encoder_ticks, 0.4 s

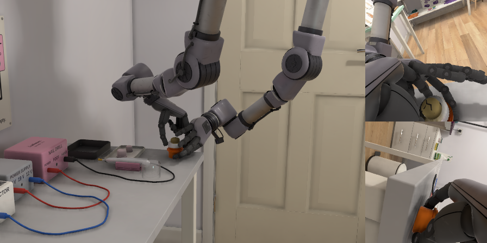R joints 1 -8 49 -111 75 -21, 351 72 18, 56 72 -41, -78 62 3, 68, tips 20 36 125, 24 86 126, 5 153 102, -20 145 97, -43 116 92. L joints 14 -5 66 -160 110 60, 342 74 48, -17 13 -98, 61 79 0, 26, tips 15 -18 125, 23 -73 126, 5 -44 74, -11 -40 66, -27 -37 59. Torso joints 639. Base. Camera -679 1114 455, 67 -70 -23, -72 -69 0
2056,1959,2605,786,2900,1807,68,20,36,125,24,86,126,5,153,102,-20,145,97,-43,116,92,2204,1992,2794,224,3298,2734,26,15,-18,125,23,-73,126,5,-44,74,-11,-40,66,-27,-37,59,639,0,0,2048

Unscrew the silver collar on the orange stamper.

2064,1960,2594,786,2903,1809,53,22,55,119,22,66,124,5,152,102,-20,145,97,-43,117,91,2193,1997,2807,241,3285,2758,9,16,-31,122,22,-59,122,5,-44,71,-11,-40,63,-27,-38,57,639,0,0,2048
